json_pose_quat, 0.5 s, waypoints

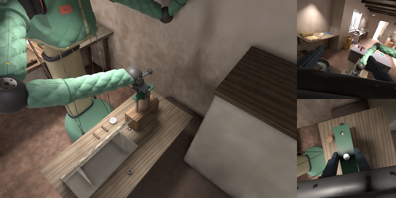R 659 18 275, 1 45 -89, 100 -5 -1, 40. L 702 409 855, 41 -91 -7, -91 -42 0, 110. Camera 1096 -593 1084, -35 54 -76, 79 60 6
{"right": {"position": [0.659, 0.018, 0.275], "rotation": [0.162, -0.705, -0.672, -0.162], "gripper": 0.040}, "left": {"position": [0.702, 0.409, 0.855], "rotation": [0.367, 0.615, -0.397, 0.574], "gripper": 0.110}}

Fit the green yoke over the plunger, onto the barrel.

{"right": {"position": [0.659, 0.018, 0.248], "gripper": 0.030}, "left": {"rotation": [0.366, 0.614, -0.398, 0.575]}}
